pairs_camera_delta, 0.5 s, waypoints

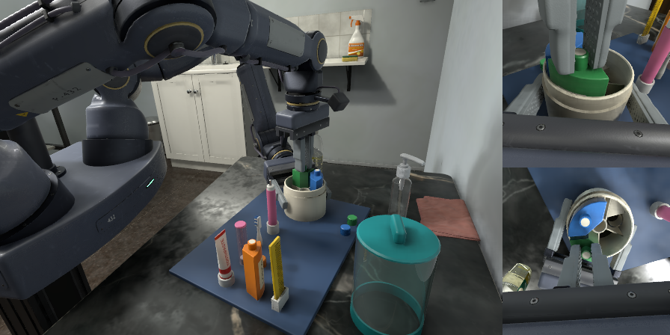R 112 -8 632, 8 91 41, -76 32 -57, 12. L 115 64 631, 27 60 -75, -96 18 -21, 89. Base. Camera 365, -8 -91 -41

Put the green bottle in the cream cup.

R: position x=+0 y=+1 z=+0 rotation rx=+0.1 ry=+0.0 rz=+0.0 grip=+16 | L: position x=+0 y=+0 z=+0 grip=-8 | base forward=+0 left=+0 turn_left=+0.0
